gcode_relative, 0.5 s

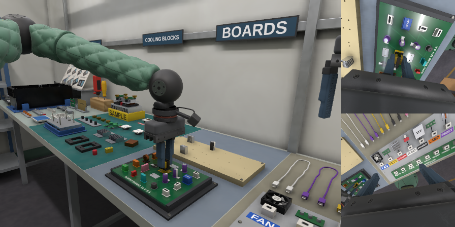R 740 8 231, 0 0 -100, 0 -100 0, 110. L 591 372 39, 0 0 -100, -96 -29 0, 19. Camera 332 -116 308, 48 85 -23, 87 -49 1

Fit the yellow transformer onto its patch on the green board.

T1 G91 G1 X0.0 Y0.1 Z0.0
T2 G91 G1 X-0.2 Y0.1 Z-9.0 A0.0 B0.0 C0.0 S0.0
